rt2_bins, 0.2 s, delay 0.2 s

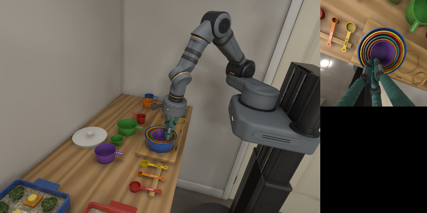R 412 91 95, 7 -5 -100, 92 -37 8, 6. Base. Camera 315 812 608, 18 -88 -45, -97 -24 9

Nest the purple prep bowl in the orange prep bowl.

0 128 128 130 128 128 128 210 128 128 128
